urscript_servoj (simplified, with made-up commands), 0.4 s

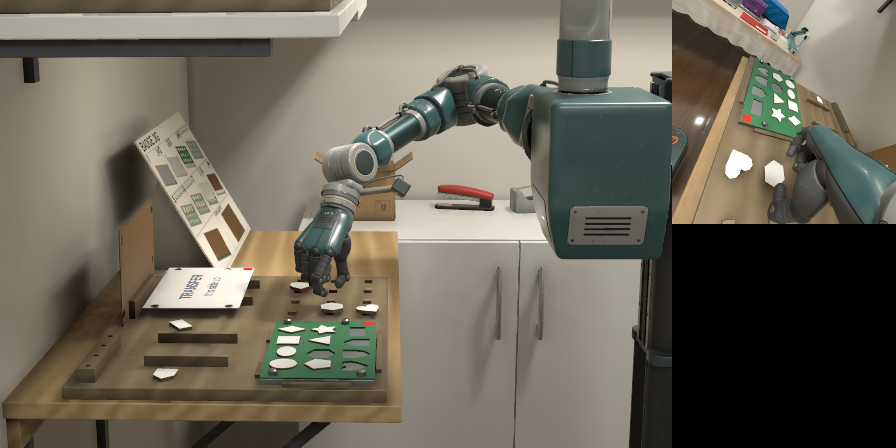R joints 102 73 -118 124 98 -39 -24, 416 -163 50, 0 0 -100, 40 92 0, 25, tips 16 19 106, 16 74 107, 6 43 74, -10 40 66, -21 39 60. Torso joints 713. Base. Camera 332 1579 571, 4 -97 -23, -100 -4 -1
servoj([1.7718, 1.2758, -2.0640, 2.1574, 1.7050, -0.6763, -0.4235])
rq_move(189)
set_thumb([0.016, 0.019, 0.106])
set_index([0.016, 0.074, 0.107])
set_middle([0.006, 0.043, 0.074])
set_ring([-0.010, 0.040, 0.066])
set_little([-0.021, 0.039, 0.060])
set_torso([0.713])
set_base([0.000, 0.000, 0.0000])

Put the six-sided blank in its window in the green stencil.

servoj([1.7637, 1.2745, -2.0670, 2.1545, 1.6978, -0.6704, -0.4271])
set_index([0.016, 0.075, 0.107])
set_middle([0.007, 0.043, 0.074])
set_ring([-0.010, 0.041, 0.066])
set_little([-0.021, 0.039, 0.059])
set_base([0.000, 0.000, 0.0001])
